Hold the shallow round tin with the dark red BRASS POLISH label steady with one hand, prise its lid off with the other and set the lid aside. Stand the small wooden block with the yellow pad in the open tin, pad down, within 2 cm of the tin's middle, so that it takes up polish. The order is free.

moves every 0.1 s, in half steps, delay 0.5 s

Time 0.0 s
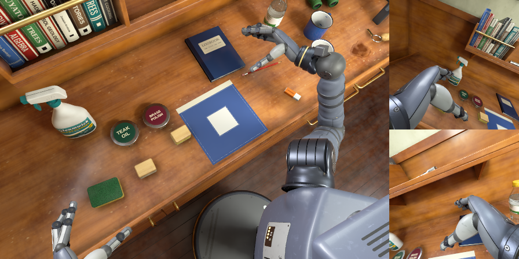C570 R550657369411545494482478596096t515488623i521606624m504606625r487607622l472604602e633711326 L461639251529551581592508462096t515512623i521394624m504394625r487393622l472396602e483683157

hold
R500496500 L500494500
R500482500e500482500 L500482500e500482500
R500466500e499466498 L500466500e502466499
R500454500e500454500 L502454499e500454500
R502446499e502450508 L502446499e496450502
R500448500e500450509 L500448500e496450502
R500456500e499456503 L500456500e500456500
R500460500e501460497 L500462500e502460499
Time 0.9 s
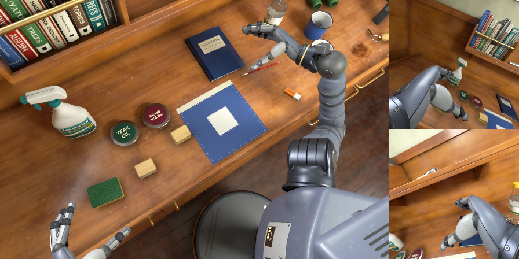C570 R550654369411545494482478596096t515488623i521606624m504606625r487607622l472604602e633710326 L461636251529551581592508461096t515512623i521394624m504394625r487393622l472396602e483681157

R502460499e501460497 L499460498e500460500
R500462500e500462496 L499462498e502462499
R500474500e498470487 L500472500e504470498
R500488500
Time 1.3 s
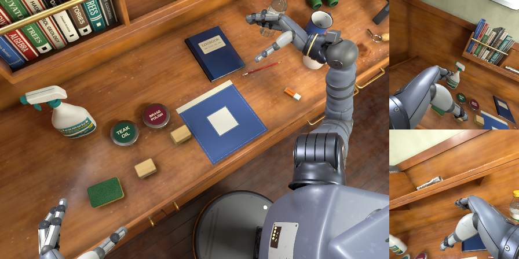C570 R550644369411545494482478596096t515488623i521606624m504606625r487607622l472604602e633699328 L461625251529551581592508461096t515512623i521394624m504394625r487393622l472396602e482671157

hold
hold
hold
hold
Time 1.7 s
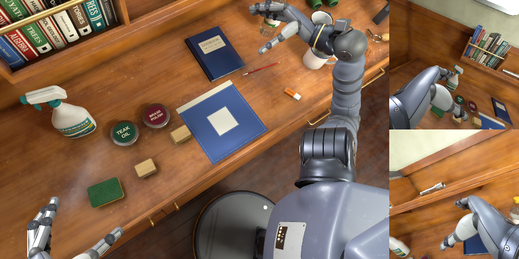C570 R550635369411545494482478596096t515488623i521606624m504606625r487607622l472604602e633690327 L461617251529551581592508461096t515512623i521394624m504394625r487393622l472396602e483662157

R491506495501496497500 L502502504503502496500t500499500i500501500r500502500l500501501
R480514492504492494500 L501508506506502490500t500493502i500504501m500502500
R464524486507488488500 L500516513508504480500t500499500i500501500
R450532480512482483500 L501524520512508474500
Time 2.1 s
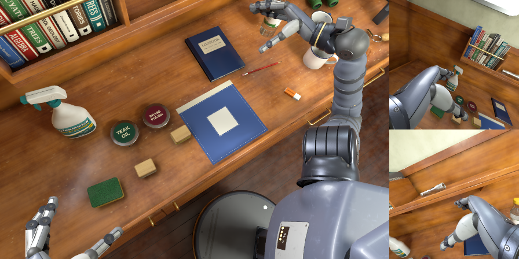C570 R550635369411545494482478596096t515488623i521606624m504606625r487607622l472604602e633689326 L461617251529551581592508462096t515512623i521394624m504394625r487393622l472396602e483660157

R441538475513478481500 L501530524517508470500
R439542474514478478500 L499530525517508467500t500501500
R438544472514476478500 L501530526517510465500
R436544473514476478500 L503530525517510465500
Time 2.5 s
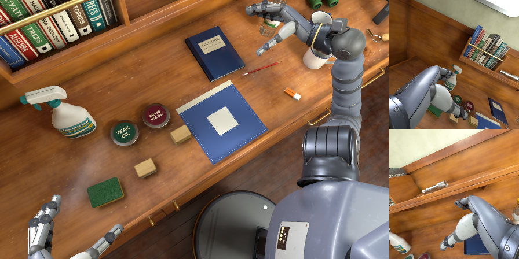C570 R548637368413548491478477595096t515488623i521606624m504606625r487607622l472604602e633689326 L461618252532547582592505461096t515508624i521397625m504395625r488395622l472397603e483662157

R436544473514476478500 L504530527517508467500
R435544471514476478500 L501532526517508467500
R435546471514476478500 L503532525517510467500
R433546472516476477500 L504532527517510467500
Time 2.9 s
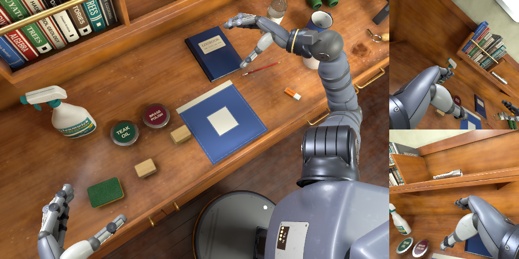C570 R535646362423562484459472587096t515488623i521606624m504606625r487607622l472604602e632686330 L462623257547529584588489454096t515511623i521396624m504396625r488395622l472397603e486670161

R433544472516476477500e470440561 L504532527516508468500
R435544471514476478500e461434563 L504532527515508466500
R435544471514476478500e453432563 L504530527517510465500
R433544472514476478500e441426562 L504530527517510467500e524530517
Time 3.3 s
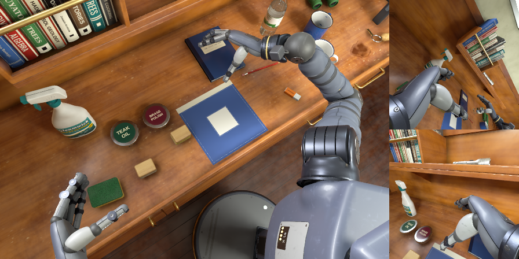C570 R522656356438575478440473575096t515488623i521606624m504606625r487607622l472604602e630679339 L463629263557505582580474446096t515510624i521396624m504396625r488395622l472397603e490679166

R432544470514476478500e430414558 L505530529517508467500e521522507
R434546470514476478500 L507532528517508467500e518518500
R434546470514478478500 L506532526517510467500e515516499
R435546471515478480500 L506532526515510466500e513514500
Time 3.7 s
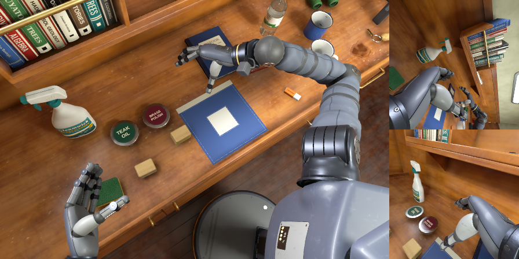C570 R509667349456587477423477559096t515488623i521606624m504606625r487607622l472604602e623667352 L464635268560480577568463437096t515510624i521396624m504396625r488395622l472397603e496688172

R437546470513478481500 L507530528515508466500e513512505
R442548472511478481500 L507532528517508467500e516514510
R454548478508482485500 L507532528517508467500
R465546483506488490500e421446489 L507530528516510468500
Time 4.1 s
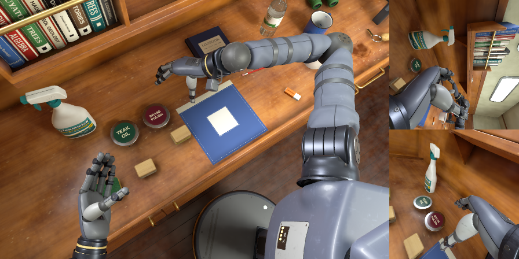C570 R495677343476595480410486542096t515488623i521606624m504606625r487607622l472604602e608649365 L465640274557455569554457427096t515510624i521396624m504396625r487395622l472397603e500693175

R482536491505494496500e448466489 L509526527516510468500
R494522496e475488494 L509524524515508471500
R500512500500500500500e494504501 L509518518510504480500
R500504500 L505512511506502486500
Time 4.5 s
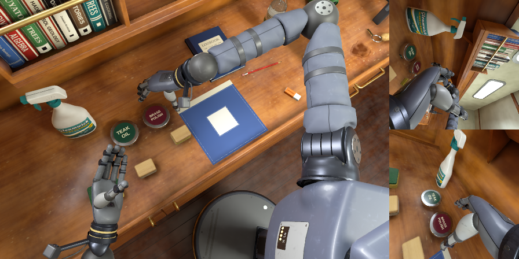C570 R483688338493599487403497526096t515488623i521606624m504606625r487607622l472604602e585626369 L466647280548434558538456419096t515510624i521396624m504396625r487395622l472397603e503696176

hold
L500502500
hold
hold
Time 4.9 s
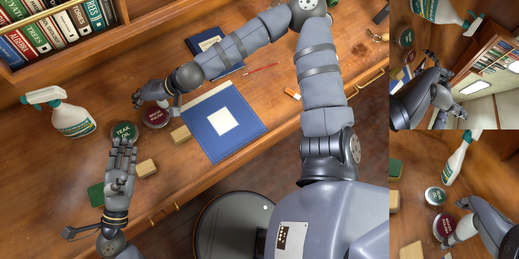C570 R479695336498599490402500521096t515488623i521606624m504606625r487607622l472604602e574618367 L467652285535419547523459412096t515510624i521396624m504396625r487395622l472397603e511702185

R501512502e492494497
R501528502e485492496
R500544500e478494495
R500552500e471496494
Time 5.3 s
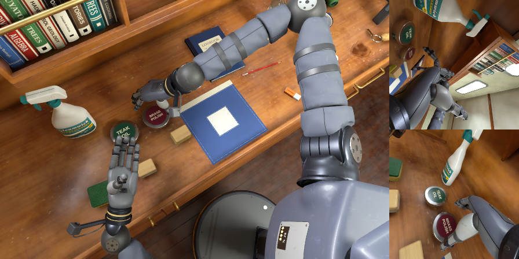C570 R479695336498599490402500522096t515488623i521606624m504606625r487607622l472604602e573619367 L467653286531416545520459411096t515510624i521396624m504396625r487395622l472397603e514703187

R500548500e471496494
R500536500e475496494
R502524499e482498495 L500500500
R502514499e493504499
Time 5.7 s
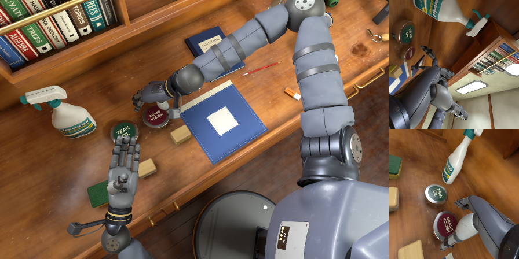C570 R479699336497599490402500522096t515488623i521606624m504606625r487607622l472604602e572618367 L467653286531417545520459411096t515510624i521396624m504396625r487395622l472397603e513703187

hold
hold
hold
hold
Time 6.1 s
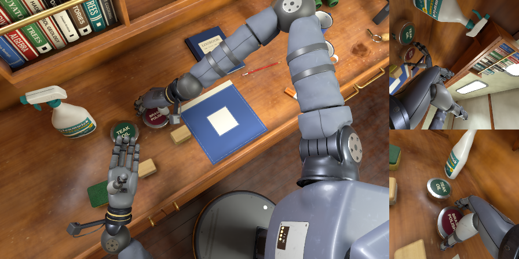C570 R479709336498599489402500522096t515488623i521606624m504606625r487607622l472604602e566617366 L467653286531417545520459411096t515510624i521396624m504396625r487395622l472397603e513703187

Rt500505501i500495501m500495500r500495500l500497502
hold
Rt500505501i500493501m500495500r500495500l500497502
Rt500501500i500495500m500495500r500495500l500496502
Ri499500500m500495500r500495500
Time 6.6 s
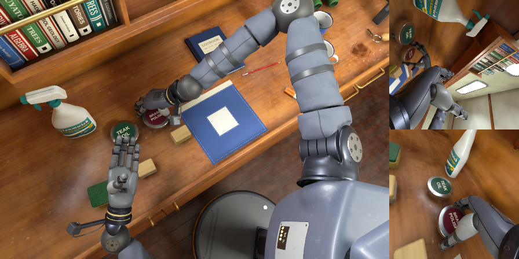C570 R480710336497599490402500522096t515488623i521606624m504606625r487607622l472604602e565617366 L467653286531417545520459411096t515510624i521396624m504396625r487395622l472397603e513703187

Ri500501500m500495500r500495500l500497501
Rt500514502i500494501m500498500r500495500l501496502
Rt501537502i500481502m500492501
Rt502556495i499471500m500486500
Rt503559491i499468499m500482499r500492500
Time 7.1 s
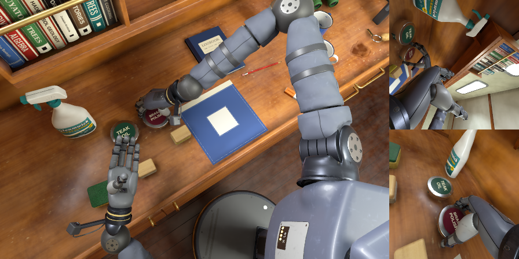C570 R480710336497599490402500522092t515492624i521598625m504599625r488599622l472599605e565617366 L467653286531417545520459411096t515510624i521396624m504396625r487395622l472397603e513703187

Ri499467499m501480499r501491500
Rr501491500
R500492500r501490500
R500478500i499466500
R499456498
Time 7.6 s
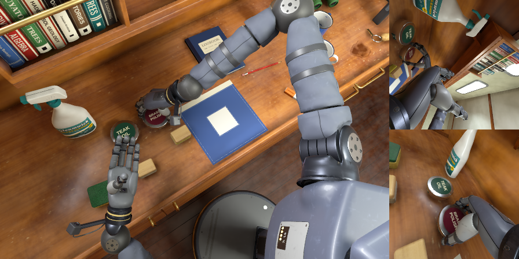C570 R480710336497599490402500522086t515497625i521597626m504599625r487595621l473595607e565617366 L467653286531417545520459411096t515510624i521396624m504396625r487395622l472397603e513703187

R497428495499498503500
R497408488495496504500t500556491
R496400478493494508500
R493400468488490512500
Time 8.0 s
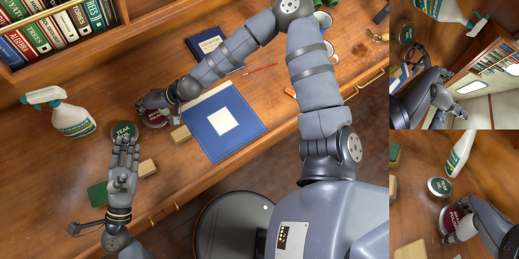C570 R480709336498599490402500522085t517498625i521598625m504599625r487594621l473595607e565617366 L467653286531417545520459411096t515510624i521396624m504396625r487395622l472397603e513703187

R490402460485488514500
R486402458485486514500
R488404457484486517500
R488404457484486517500
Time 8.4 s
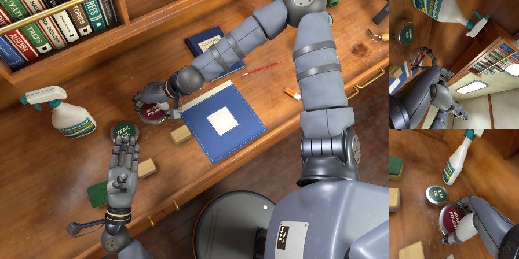C570 R479696335496599488402498520085t517498625i521598625m504599625r487594621l473595607e570610365 L467653286531417545520459411096t515510624i521396624m504396625r487395622l472397603e513703187

R488404457484486517500
R488404457484486517500t499556491
R489408454484488517500
R492418446481488516500
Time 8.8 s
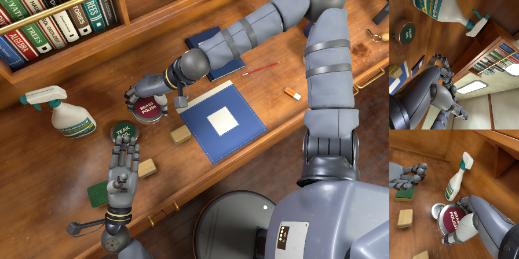C570 R477675327488597478401490513085t516498625i521598625m504599625r487593621l473595607e577605364 L467653286531417545520459411096t515510624i521396624m504396625r487395622l472397603e513703187

R498434432481486516500
R503458423484488517500
R501482420487490515500
R498506428491492509500e473466484
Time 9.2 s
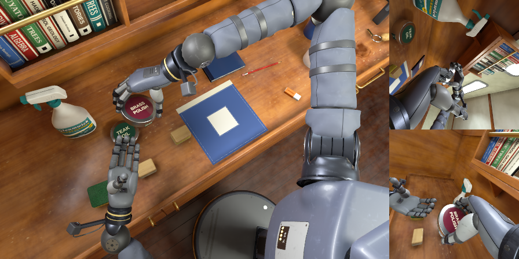C570 R474654317479591465402479504085t516498625i521598625m504599625r487594621l473595607e581605364 L467653286531417545520459411096t515510624i521396624m504396625r487395622l472397603e513703187

R492524446494494505500e465472483
R488536461e463492493
R487538473
R490530483498500501500
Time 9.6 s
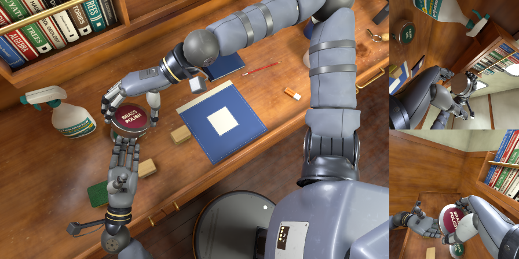C570 R473640303472583451405468499085t515498625i521598625m504599625r487594621l473595607e580604363 L467653286531417545520459411096t515510624i521396624m504396625r487395622l472397603e513703187

R494518492
R498508496
hold
R499500498
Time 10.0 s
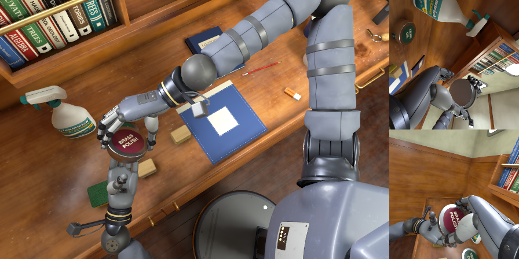C570 R471643290471579446407463496085t515498625i521598625m504599625r487594621l473595607e573598360 L467653286531416545520459411096t515510624i521396624m504396625r487395622l472397603e513703187

hold
hold
hold
hold
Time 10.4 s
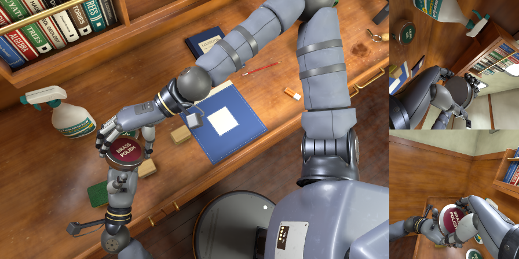C570 R470648288471579446407463496085t515498625i521598625m504599625r487594621l473595607e569604362 L467653286531417545520459411096t515510624i521396624m504396625r487395622l472397603e513703187

Lt500495501i500508501m500505500r500505500l500502501
hold
Lt500494500i500507500m500505500r500505500
Lt500496500i500505500m500505500r500505500
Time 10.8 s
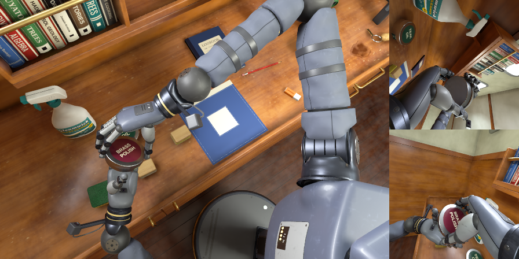C570 R470648288471579446407463496085t515498625i521598625m504599625r487594621l473595607e569604362 L467653286531417545520459411096t515510624i521396624m504396625r487395622l472397603e513703187

Lt500496500i500501500m500505500r500505500
Lt500495500i500499500m500505500r500505500
Rt501555491i498465499r502490501 Lm500505500r500505500l500497498
Lt500496500m499500500r500505500
Lt500484501i500510501m500505500l500498499
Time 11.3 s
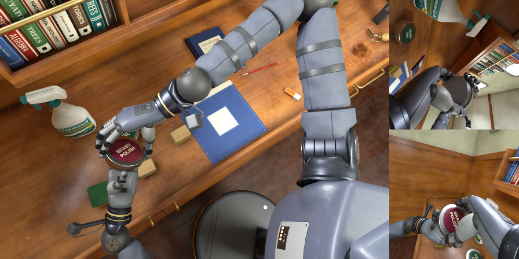C570 R470648288471579446407463496085t515498625i521598625m504599625r487594621l473595607e569604362 L467653286531417545520459411086t515504625i521404625m504401625r488401622l472399604e513703187

Lt502463497i499522501m500511500l500500501
Lt504445488i499532499m501518499l500502501
Lt504445486i499532498m501519498r500501500
R502496499 Lt504445486i499533498m501520498r500508500l500504502
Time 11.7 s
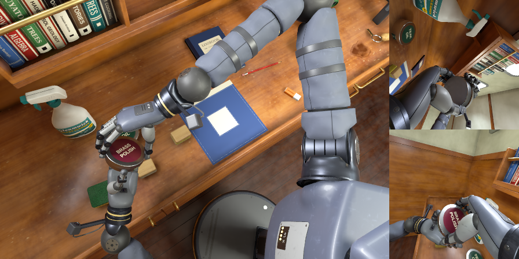C570 R470648287471579446407463496085t515498625i521598625m504599625r487594622l473595607e569604362 L467653286531417545520459411081t515500624i521404625m504405625r488408621l472397603e513703187

R504492500 Ll500504502
R506488504 Li498534497r500508500l500504502
R507482505 Ll500503501
R506480508
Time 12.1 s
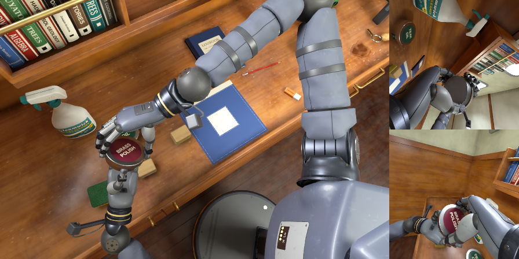C570 R470648288471579446407463496085t514498625i520597625m504599625r487594622l473595607e569604362 L467653286531417545520459411076t515496625i522406625m503405625r488410621l472399604e513703187

R508476512
R510478511e519482493 Lr501507500l500504502
R510478511e518498500
R507484510e514504502
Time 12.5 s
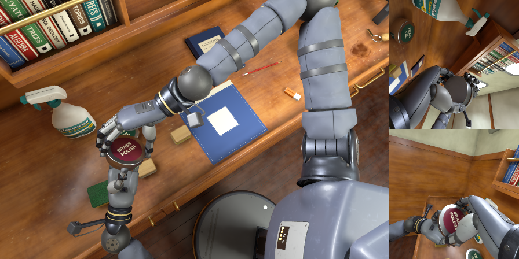C570 R470648288471579446407463496085t514498625i520597625m504599625r487594622l473595607e570603362 L468652286532416545520460411075t515496625i521406625m503405625r487411622l472405607e513703187

R503492505 Lt503445485l500503501
hold
hold
Rt503555492r501491500
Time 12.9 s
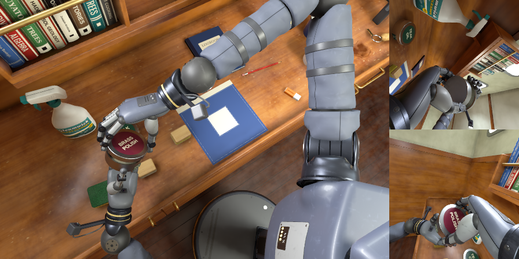C570 R472643290470579446407463496085t514498625i520597625m504599625r487594622l473595607e574598360 L467653286531417545520459411075t516496625i521406625m503405625r487412622l472409608e513703187

R502500499
Lt502446485r502507500
hold
L502498499
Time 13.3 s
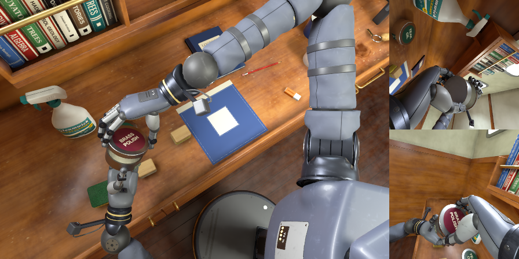C570 R472641291471579446407463496085t514498625i520597625m504599625r487594622l473595607e576598360 L467653286531417545520459411075t516496625i521406625m503405625r487412622l472412610e513703187

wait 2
R504492509503502501500
R506486522506502499500
R507488543512504497500
R507496565514506493500
R506512581518508491500
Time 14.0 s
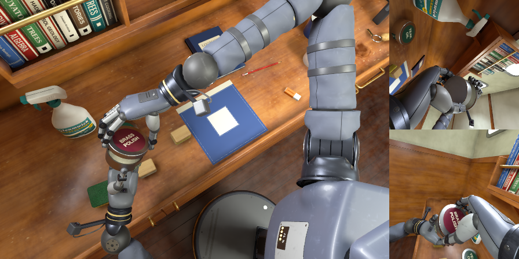C570 R472641291471579446407463496085t515498625i520597625m504599625r487593622l473595607e576598360 L467653286531417545520459411075t516496625i521406625m503405625r487412622l472413610e513703187

R506530586519510489500
R511550583521510488500 L500498500
R519562575523510487500
R525568570523508487500
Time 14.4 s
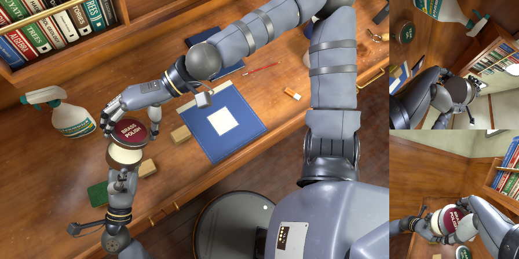C570 R473639298470582451407464496085t515498625i520597625m504599625r487593622l473595607e579601362 L467653286531417545520459411075t516496625i521406625m503405625r487412622l472413610e513703187

R527572569521508488500
R527574569521510488500 Lt501446486m502520498
R526576567522510485500
R526574567522510485500
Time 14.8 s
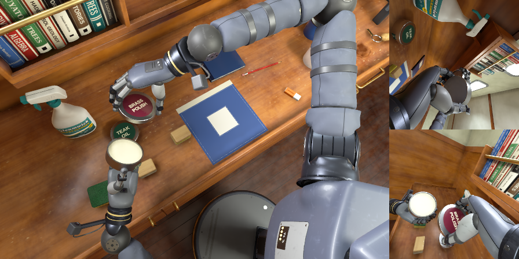C570 R475648317475590465404472498085t515498625i520597625m504599625r487593622l473595607e584608365 L467653286531417545520459411075t516496625i521406625m503405625r487412622l472413610e513703187

R526574567523510487500
R526574567521510488500
R527574569521508488500
R527574569523508487500
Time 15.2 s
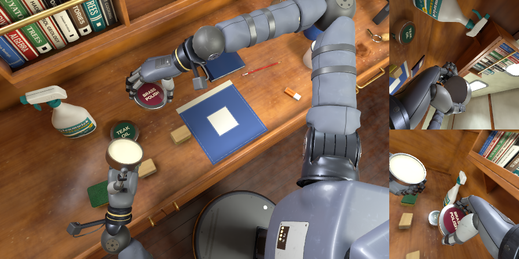C570 R481663333482596481402481501085t515498625i520597625m504599625r487593622l473595607e590617367 L467653286531417545520459411076t515496625i521406625m504405625r487412622l472413610e513703187

R527574565523510487500
R522574556517508490500e498512501
R516572543514506491500e487496502
R511570528511504495500e479478501 Lt504446486
